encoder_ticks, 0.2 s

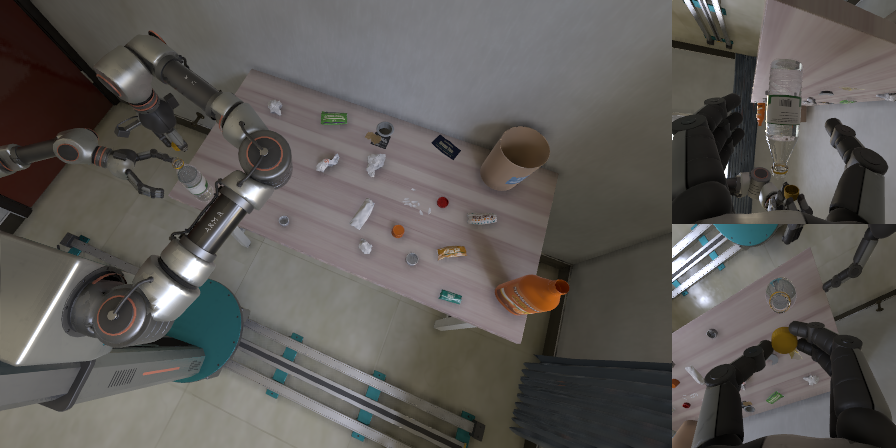R joints 95 25 -80 96 -84 102 -169, 486 -71 267, 0 0 -100, 49 87 0, 25, tips 0 -21 145, 23 15 145, 0 22 147, -23 77 145. L joints 38 49 -61 115 -88 38 48, 436 33 107, 14 -87 -48, 99 16 0, 98, tips 0 59 145, 23 -57 147, 0 -57 147, -23 -57 147. Torso joints 593. Base. Camera 136 -627 1005, 32 11 -94, 30 -95 -1
3131,2328,1142,3139,1090,3208,130,25,0,-21,145,23,15,145,0,22,147,-23,77,145,2480,2608,1358,3357,1046,2476,2595,98,0,59,145,23,-57,147,0,-57,147,-23,-57,147,593,0,0,2048

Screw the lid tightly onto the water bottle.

3131,2328,1142,3139,1090,3207,132,10,0,-13,142,23,13,144,0,8,142,-23,78,145,2481,2606,1357,3356,1043,2476,2597,98,0,59,145,23,-57,147,0,-57,147,-23,-57,147,593,0,0,2048
